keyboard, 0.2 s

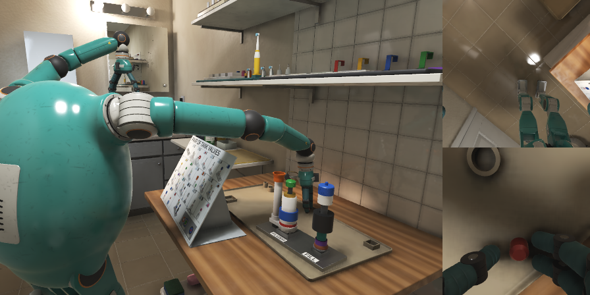R 336 440 1006, 10 99 -4, 35 1 94, 28, tips 0 -23 145, 12 22 147, -12 22 147. L -452 22 1331, 0 100 0, 93 0 -36, 126, tips 0 75 145, 12 -74 147, -12 -74 147. Base. Camera 463, 0 21 98, 100 -1 0

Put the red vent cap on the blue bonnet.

R> x5 thumb 0 4 -1 index 0 -4 0 middle 0 -4 0
